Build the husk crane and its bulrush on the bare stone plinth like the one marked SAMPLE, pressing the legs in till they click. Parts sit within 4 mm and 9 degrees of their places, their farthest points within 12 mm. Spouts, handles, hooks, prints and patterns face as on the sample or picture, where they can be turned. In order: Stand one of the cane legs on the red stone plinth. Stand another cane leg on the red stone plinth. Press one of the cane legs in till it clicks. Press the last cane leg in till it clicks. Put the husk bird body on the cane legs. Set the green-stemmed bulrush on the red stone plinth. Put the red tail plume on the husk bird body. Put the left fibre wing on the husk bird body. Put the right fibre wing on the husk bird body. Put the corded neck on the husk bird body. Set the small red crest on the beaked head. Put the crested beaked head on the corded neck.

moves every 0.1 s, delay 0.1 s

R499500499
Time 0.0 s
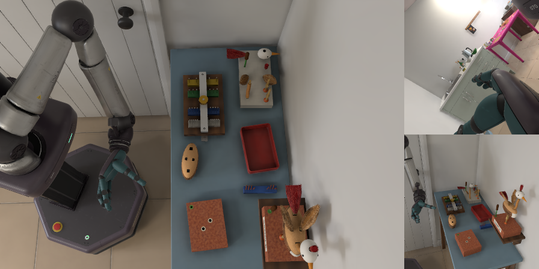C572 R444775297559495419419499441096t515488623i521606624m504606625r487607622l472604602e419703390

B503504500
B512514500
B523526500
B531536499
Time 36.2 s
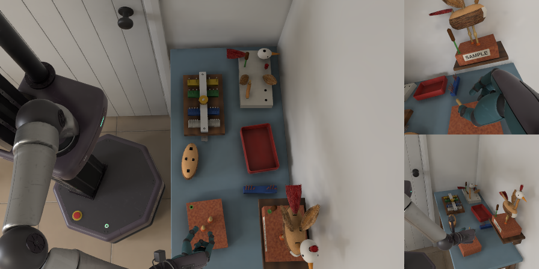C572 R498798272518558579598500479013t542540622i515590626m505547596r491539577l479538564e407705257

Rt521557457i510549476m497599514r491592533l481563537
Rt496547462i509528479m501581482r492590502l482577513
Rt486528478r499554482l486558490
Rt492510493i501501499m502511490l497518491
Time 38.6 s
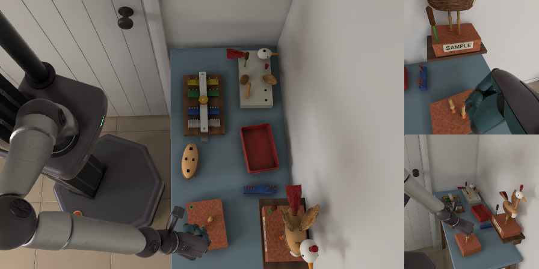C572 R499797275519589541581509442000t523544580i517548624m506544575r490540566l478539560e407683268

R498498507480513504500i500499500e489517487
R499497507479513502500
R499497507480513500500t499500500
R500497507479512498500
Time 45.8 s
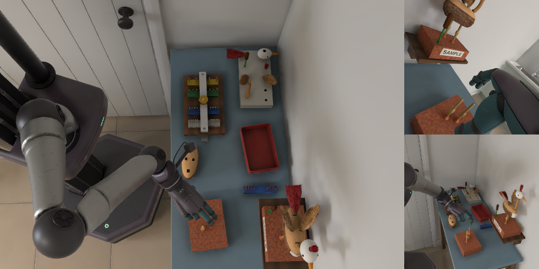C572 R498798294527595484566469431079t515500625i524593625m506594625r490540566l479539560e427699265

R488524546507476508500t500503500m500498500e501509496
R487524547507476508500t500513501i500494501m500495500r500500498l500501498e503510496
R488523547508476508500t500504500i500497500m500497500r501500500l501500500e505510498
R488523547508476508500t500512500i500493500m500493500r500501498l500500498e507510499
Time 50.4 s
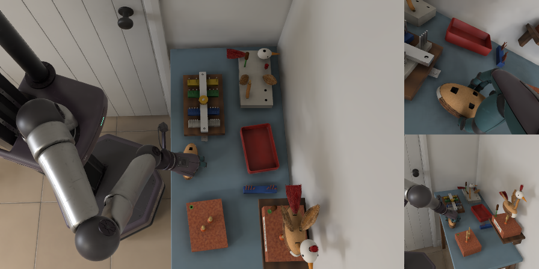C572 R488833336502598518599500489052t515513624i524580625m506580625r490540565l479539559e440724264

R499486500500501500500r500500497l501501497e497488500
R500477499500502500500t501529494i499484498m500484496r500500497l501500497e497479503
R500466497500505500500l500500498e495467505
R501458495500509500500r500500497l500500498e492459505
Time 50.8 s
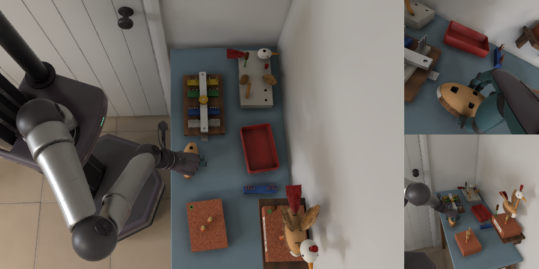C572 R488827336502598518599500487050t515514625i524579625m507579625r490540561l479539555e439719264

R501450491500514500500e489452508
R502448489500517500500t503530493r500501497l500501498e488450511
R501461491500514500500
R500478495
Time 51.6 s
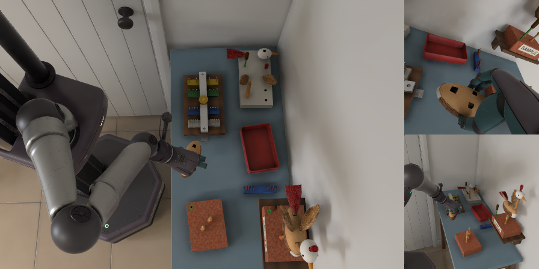C572 R489810332505598517595500468050t515514624i524579626m507579625r490542556l478541551e435702267

R500489497500505500500
R501471492500512500500
R502455488499519500500e485456517
R503446485499523500500e479448522
R502447485500525500500e478451523
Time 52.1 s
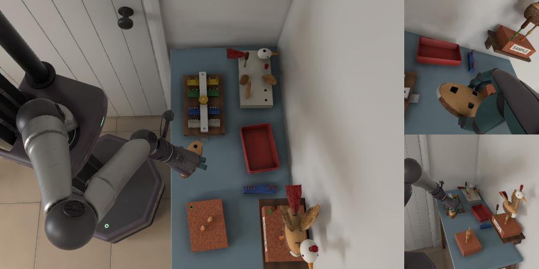C572 R490801330508598516590500456050t515514624i524579626m507579625r490543556l478542551e431691272

R503452484500526500500e480456524
R503460484500525500500e484465522
R503468484500525500500e490474519
R503476484500525500500e497483515
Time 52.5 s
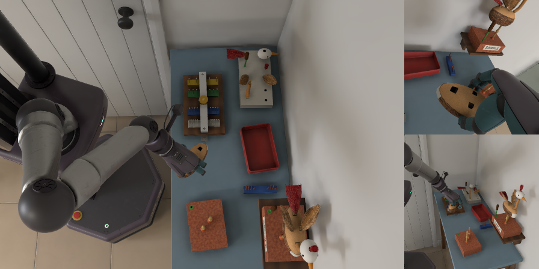C572 R491786324512598513574500433050t515514624i524579626m507579625r490543556l478542551e425678279

R503484484500526500500e504490511
R503491484500526500500e510497509
R503495484500525500500
R503498484500525500500
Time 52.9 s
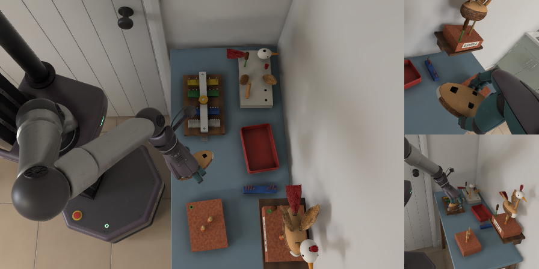C572 R493781319515598510552500414050t515514624i524579626m507579625r490543556l478542551e427676282

R503499484500525500500
R503500484500526500500
R503499484499525500500
R503499484499525500500
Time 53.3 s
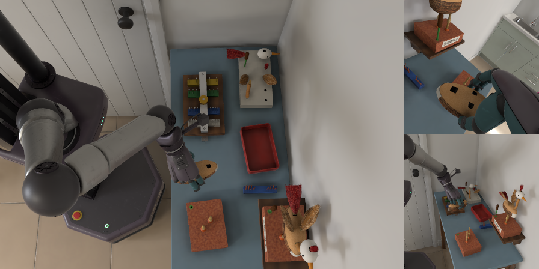C572 R494781314517598505526501403050t515514624i524579626m507579625r490543556l478542551e431677284

R503499484499525500500e515509502
R503499484500526500500
R503500483500526500500
R503500483500526500500
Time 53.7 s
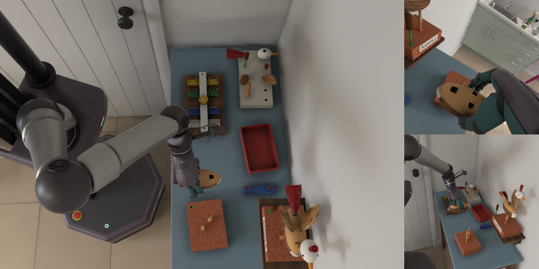C572 R495781308518598500498500400050t515514624i524579626m507579625r490543556l478542551e436679284

R503499484500525500500
R503499484500525500500
R504499484500525500500
R504499484500525500500
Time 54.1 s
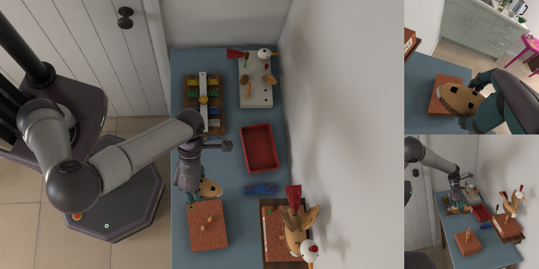C572 R497781303517598495470500405050t515514624i524579626m507579625r490543556l478542551e439682285

R504500484500526500500
R504500484500525500500
R504501484500525500500e511514496
R504501483500525500500
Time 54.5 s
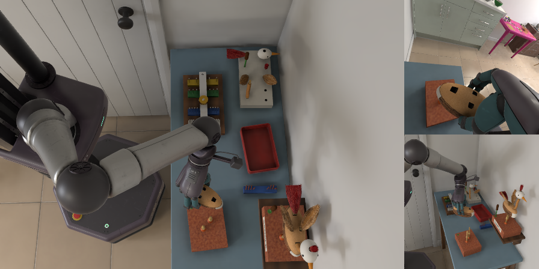C572 R499781297515598490444500417050t516514624i524579626m507579625r490543556l478542551e443685285

R503502484500526500500
R504503483500526500500
R504505484500525500500
R504506484500525500500
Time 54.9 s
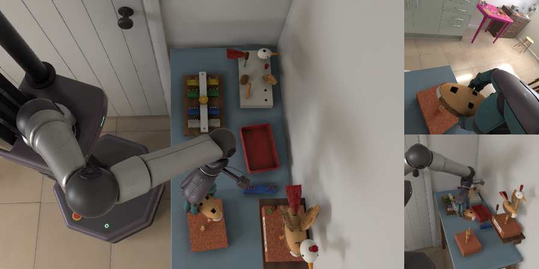C572 R500782292511598487423500436050t516514624i524579626m507579625r490543556l478542551e446690283

R503507483500525500500
R504508483500525500500
R504508483500525500500
R504510484500524500500
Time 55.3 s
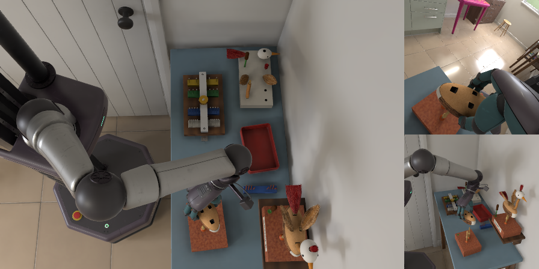C572 R501784286507598484409500460050t516514624i524579626m507579625r490543556l478542551e449695282

R503512486500522500500
R502518489500518500500
R501524492499513500500
R500523495
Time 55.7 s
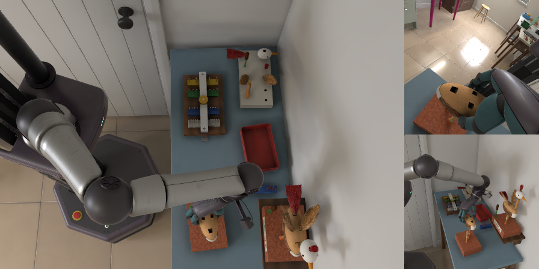C572 R503789282503599483402500482050t516514624i524579626m507579625r490543556l478542551e452701281

R500516498
R499507499500501499500
hold
hold
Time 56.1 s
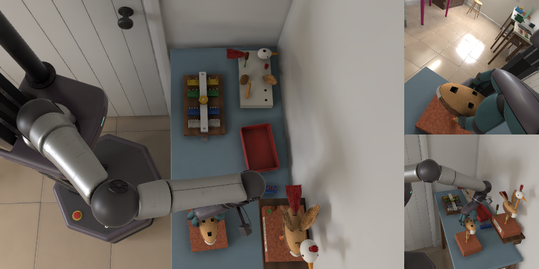C572 R503794281502598482401500487050t516514624i524579626m507579625r490543556l478542551e453704281

hold
R499502501500500501500
R498505502
R498508502500500502500
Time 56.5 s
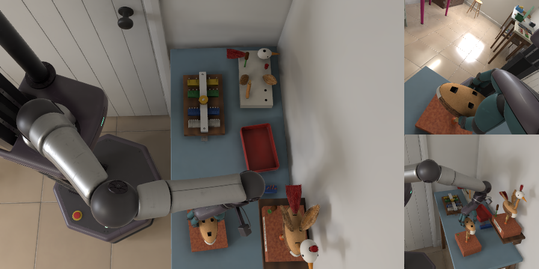C572 R503795281502598483401500487050t516514624i524579626m507579625r490543556l478542551e453704281

R498509502
R499507501
hold
hold
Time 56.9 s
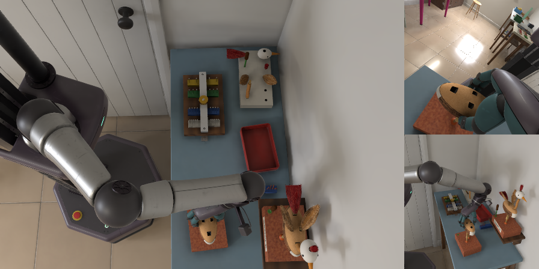C572 R503797282501598482401498487050t516514624i524579626m507579625r490543556l478542551e454706281

hold
Rt505543486i497478495m499478493
Rt506551480i497473493m499473491
Rt506553478i497470492m499471490
hold
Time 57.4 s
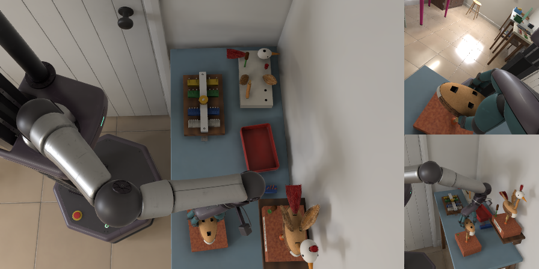C572 R503797282501598482401498487049t516514625i524578625m507578625r490543556l478542551e454706281

R499504500
R499507500
R498510500
R498514500
R498516500
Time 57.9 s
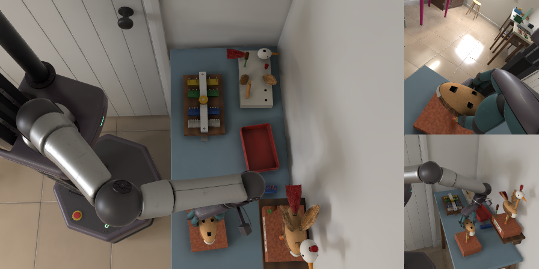C572 R503798282500598482401498487049t517514625i524578625m507578625r490543556l478542551e455707281

R499517500
R499516500
R499515500
R498513499
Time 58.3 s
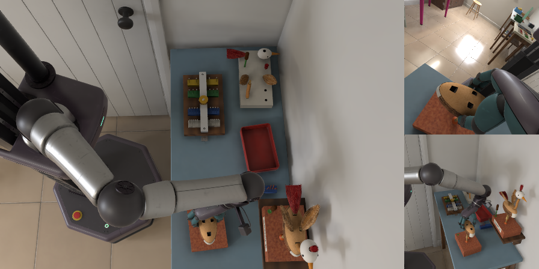C572 R503801282500598482401498487049t517514625i525578625m507578625r490543556l478542551e456709281

hold
hold
R499504500t502542486i497478495m499478493
R500500500t500515498i499492499m500492499
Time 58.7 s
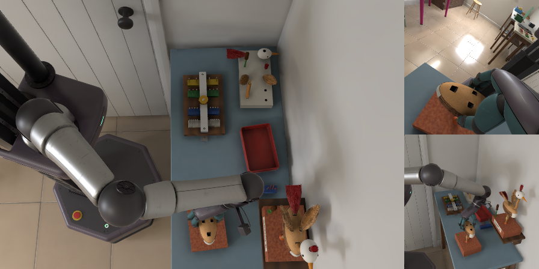C572 R503802282501598482401498487049t517514625i525578625m507578625r490543556l478542551e456709281

R500499500t500499500i500501500m500501500
R499497500t500497500i500503500m500503500
R499488501t500495500i500505500m500504500
R498477502t500484499i500516500m500516500r500498504l501498503e494489499
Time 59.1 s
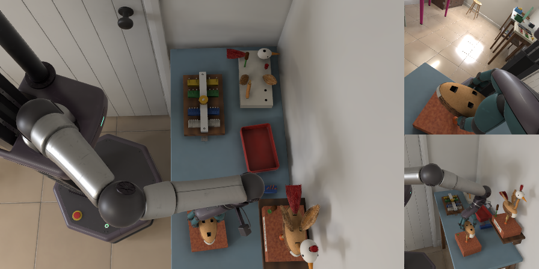C572 R503802282500598482401498487055t517511624i524581625m507581625r490543556l478542551e455708281

R498464504t499488500r500499504l500499503e492482500
R498459504t499494500i499505500m499507500r500498507l500499504
R499467504t499501500m499498499r500500504
Rt499503500r500500504l501498504
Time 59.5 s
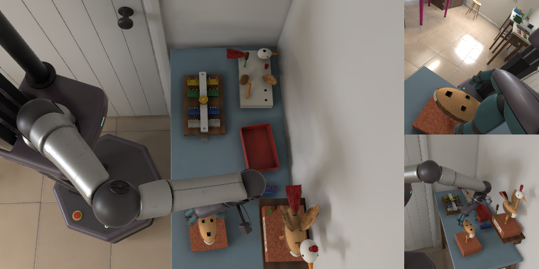C572 R503791283501598482401499487080t516499624i524594626m507594626r490541562l478541555e452702281

Rm500498500r500500502
Rr500500502l501499503
Rr500500502
Rr500500501
